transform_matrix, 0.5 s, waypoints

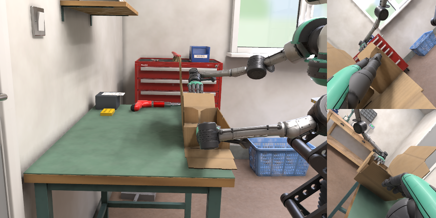R 529 -314 846, -1 53 -85, -3 85 53, 96, tips 15 -12 123, 21 106 124, 4 107 125, -13 107 122, -28 101 104. L 513 200 786, 0 -53 -85, 16 84 -52, 27, tips 56 -104 74, 26 -138 102, 4 -153 102, -18 -145 97, -39 -124 85. Base. Camera 624 1190 1152, 5 -97 -22, -100 -6 2
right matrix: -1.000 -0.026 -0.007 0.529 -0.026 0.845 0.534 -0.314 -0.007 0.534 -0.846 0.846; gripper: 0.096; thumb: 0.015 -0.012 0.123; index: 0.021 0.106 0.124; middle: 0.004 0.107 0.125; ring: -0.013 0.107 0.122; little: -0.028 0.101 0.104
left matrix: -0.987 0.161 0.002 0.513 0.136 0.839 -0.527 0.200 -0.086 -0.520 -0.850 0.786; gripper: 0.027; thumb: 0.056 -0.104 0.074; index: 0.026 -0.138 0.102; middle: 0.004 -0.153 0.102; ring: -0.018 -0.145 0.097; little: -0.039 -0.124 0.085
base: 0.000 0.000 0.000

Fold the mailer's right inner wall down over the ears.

right matrix: -1.000 -0.029 -0.008 0.533 -0.027 0.750 0.661 -0.248 -0.013 0.661 -0.750 0.865; middle: 0.005 0.106 0.125; little: -0.028 0.104 0.102
left matrix: -0.989 0.151 -0.010 0.512 0.135 0.854 -0.503 0.201 -0.067 -0.498 -0.864 0.773; gripper: 0.026; index: 0.029 -0.137 0.103; ring: -0.017 -0.145 0.097; little: -0.042 -0.122 0.086
